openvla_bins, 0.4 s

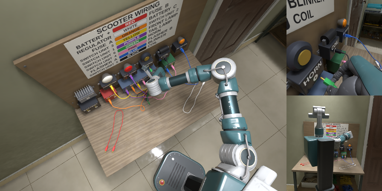R 55 -143 1058, -37 -14 92, 78 -59 22, 0, tips 17 38 123, 16 57 125, 6 45 62, -10 43 56, -22 42 51. Base. Camera 1127, 0 -34 -94

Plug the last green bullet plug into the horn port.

123 123 131 106 138 117 0 127 129 128 128 128 128 128 128 128 128 128 128 128 128 128 128 128 128
